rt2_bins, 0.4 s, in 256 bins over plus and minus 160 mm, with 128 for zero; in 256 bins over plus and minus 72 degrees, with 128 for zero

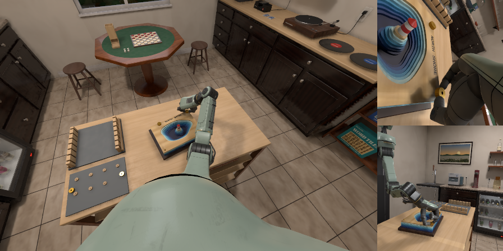R 758 -96 65, 36 -5 -93, 23 97 4, 7, tips 22 37 128, 24 74 130, 8 52 80, -14 50 71. Base. Camera 103 -11 796, 59 -9 -81, -15 -99 0

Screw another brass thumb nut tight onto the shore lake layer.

0 126 126 128 131 139 75 255 128 128 128 128 128 128 128 128 127 128 129 126 128 128 128
